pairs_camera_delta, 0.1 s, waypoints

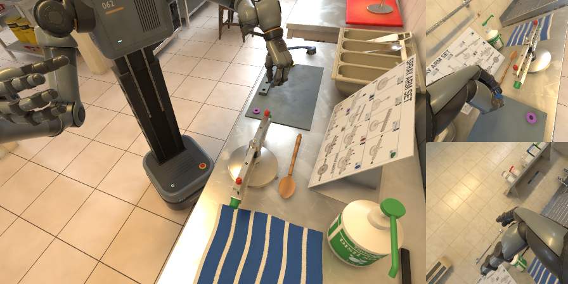R -251 -107 355, 93 -37 5, 28 58 -76, 96, tips 17 -13 122, 29 106 123, 6 107 125, -18 107 121. L 213 -216 807, 1 66 75, -46 -66 59, 8, tips 17 -34 123, 25 -60 124, 6 -57 124, -14 -43 57. Base. Camera 1529, -9 -64 -76

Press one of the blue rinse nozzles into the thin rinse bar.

R: position x=-1 y=+0 z=+0 thumb thumb_x=+0 thumb_y=+0 thumb_z=+0 | L: position x=-39 y=+79 z=-84 rotation rx=-2.0 ry=-11.6 rz=-13.7 grip=-8 thumb thumb_x=+1 thumb_y=-12 thumb_z=-4 index index_x=-1 index_y=+6 index_z=-2 middle middle_x=+0 middle_y=+5 middle_z=-2 ring ring_x=+0 ring_y=+0 ring_z=+0 | base forward=+0 left=+0 turn_left=+0.0
